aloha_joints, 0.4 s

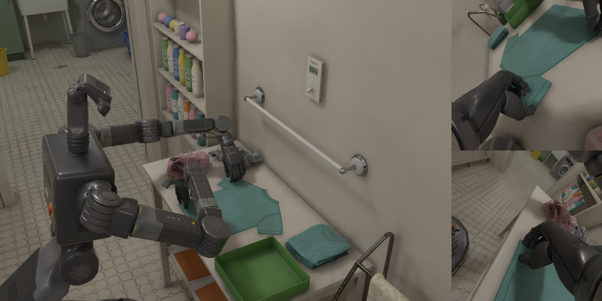R joints 72 19 -77 103 73 -62 -12, 400 87 756, 0 0 -100, 0 100 0, 23, tips 15 28 125, 21 65 125, 4 66 125, -12 66 122, -27 68 109. L joints 82 22 -67 39 104 -79 -79, 640 163 756, 0 0 -100, 0 100 0, 30, tips 15 -24 124, 21 -69 125, 4 -69 125, -12 -68 122, -28 -71 109. Torso joints 183. Base. Camera -72 -1310 1841, 37 78 -50, 90 -44 -2
[1.440, 0.378, -1.173, 0.687, 1.810, -1.386, -1.381, 0.31, 0.015, -0.024, 0.124, 0.021, -0.069, 0.125, 0.004, -0.069, 0.125, -0.012, -0.068, 0.122, -0.028, -0.071, 0.109, 1.265, 0.328, -1.348, 1.798, 1.271, -1.083, -0.206, 0.24, 0.015, 0.028, 0.125, 0.021, 0.065, 0.125, 0.004, 0.066, 0.125, -0.012, 0.066, 0.122, -0.027, 0.068, 0.109, 0.183, 0.000, 0.000, 0.000]

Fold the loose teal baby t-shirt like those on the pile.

[1.440, 0.372, -1.189, 0.695, 1.821, -1.371, -1.371, 0.18, 0.015, -0.031, 0.124, 0.021, -0.063, 0.125, 0.004, -0.063, 0.125, -0.012, -0.060, 0.122, -0.028, -0.063, 0.109, 1.262, 0.344, -1.345, 1.804, 1.282, -1.083, -0.218, 0.10, 0.015, 0.035, 0.125, 0.021, 0.057, 0.125, 0.004, 0.060, 0.125, -0.012, 0.058, 0.122, -0.027, 0.060, 0.109, 0.183, 0.000, 0.000, 0.000]
